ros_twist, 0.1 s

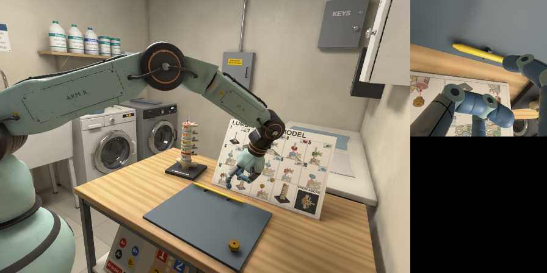R 475 -419 928, 15 29 -95, 22 92 31, 56, tips 0 29 102, 35 20 147, -34 20 147. Base. Camera -220 -548 1314, 89 35 -30, 38 -92 6

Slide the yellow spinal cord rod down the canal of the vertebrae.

twist: {linear: {x: -0.014, y: -0.066, z: -0.035}, angular: {x: -0.03, y: -0.07, z: 0.17}}
gripper: {position: 0.056}
thumb: {thumb_x: 0.000, thumb_y: 0.000, thumb_z: 0.000}
index: {index_x: 0.000, index_y: 0.000, index_z: 0.000}
middle: {middle_x: 0.000, middle_y: 0.000, middle_z: 0.000}
cmd_vel: {linear: {x: 0.000, y: 0.000}, angular: {z: 0.00}}
